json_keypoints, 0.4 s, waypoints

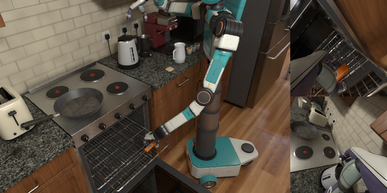R 477 -202 1282, 0 0 -100, 100 0 0, 93, tips 15 -10 122, 21 103 119, 4 105 123, -13 105 119, -28 101 98. L 434 218 577, 5 5 -100, -71 70 0, 44, tips 15 -18 121, 21 -78 123, 4 -78 123, -12 -79 120, -28 -80 107. Camera 439 1237 1678, 1 -82 -57, -100 3 -7
{"right": {"points": [477.3, -201.8, 1401.8, 420.6, -201.7, 1281.9, 533.7, -201.7, 1281.8], "thumb": [14.8, -9.7, 122.0], "index": [21.3, 103.4, 119.1], "middle": [3.9, 105.1, 122.9], "ring": [-12.6, 105.4, 119.5], "little": [-28.4, 101.5, 98.4]}, "left": {"points": [428.0, 211.7, 697.2, 411.0, 240.5, 577.5, 456.8, 195.1, 577.5], "thumb": [15.0, -18.3, 121.0], "index": [21.0, -77.9, 122.9], "middle": [4.4, -77.7, 122.6], "ring": [-12.5, -78.9, 119.9], "little": [-28.0, -79.7, 106.9]}}

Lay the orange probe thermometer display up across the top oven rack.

{"right": {"points": [477.5, -201.6, 1401.7, 420.9, -201.6, 1281.7, 534.0, -201.6, 1281.7]}, "left": {"points": [424.2, 211.9, 728.1, 403.3, 244.6, 608.4, 457.3, 191.0, 608.5], "thumb": [15.0, -10.4, 121.7], "index": [21.1, -84.9, 122.9], "middle": [4.4, -84.5, 122.6], "ring": [-12.5, -85.1, 119.3], "little": [-28.0, -86.6, 105.2]}}
